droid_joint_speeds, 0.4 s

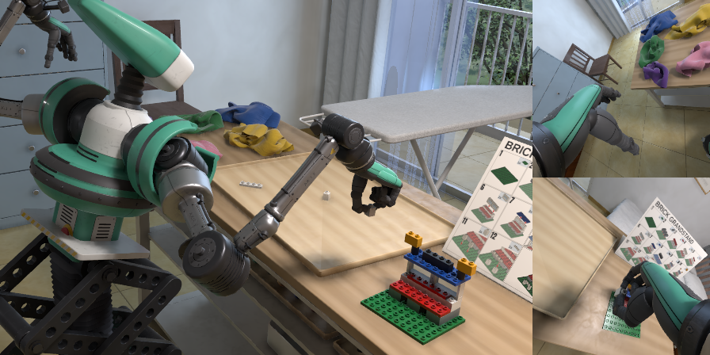R joints 145 123 -81 115 86 -97 2, 318 -567 164, 1 0 -100, 97 -24 0, 4, tips 18 33 106, 18 60 108, 6 44 63, -10 43 56, -22 42 51. L joints 115 132 -32 122 111 -111 21, 196 471 289, -2 0 -100, -90 -43 2, 96, tips 15 12 123, 21 -106 124, 4 -106 125, -13 -107 122, -28 -104 102. Torso joints 112. Base. Camera -658 -1230 719, 66 65 -39, 72 -70 5

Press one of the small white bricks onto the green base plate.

[0.05, 0.11, -0.09, -0.67, 0.02, 0.10, -0.91, 1.00, 0.000, 0.000, 0.000, 0.000, 0.000, 0.000, 0.000, 0.000, 0.000, 0.000, 0.000, 0.000, 0.000, 0.000, 0.000, 0.00, 0.00, -0.01, 0.01, 0.00, 0.00, 0.00, 0.00, 0.000, 0.000, 0.000, 0.000, 0.000, 0.000, 0.000, 0.000, 0.000, 0.000, 0.000, 0.000, 0.000, 0.000, 0.000, 0.002, 0.000, 0.000, 0.000]
